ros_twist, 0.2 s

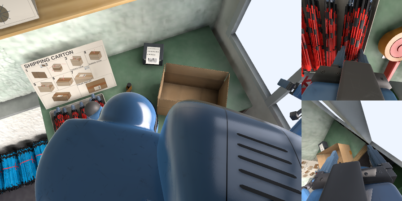R 594 -209 447, 53 34 -78, 12 -94 -33, 94. L 190 522 75, 8 9 -99, 74 -67 0, 41. Base. Camera -58 82 1416, 32 17 -93, 47 -88 0

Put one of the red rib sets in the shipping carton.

right_twist: {linear: {x: 0.000, y: 0.000, z: 0.000}, angular: {x: 0.00, y: 0.00, z: 0.00}}
right_gripper: {position: 0.094}
left_twist: {linear: {x: 0.005, y: -0.002, z: 0.150}, angular: {x: 0.00, y: 0.00, z: -0.04}}
left_gripper: {position: 0.031}
cmd_vel: {linear: {x: 0.000, y: 0.000}, angular: {z: 0.00}}
